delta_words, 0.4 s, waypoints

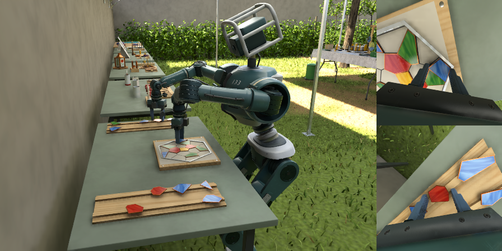R -193 570 1729, 0 100 0, 95 0 -31, 57. L -47 565 1379, 0 100 0, 31 0 95, 50. Base. Camera 1400, 0 34 94, 100 1 0

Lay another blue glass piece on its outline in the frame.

R down 1 away 1 L left 1 up 2 near 1 close 10 B500500500
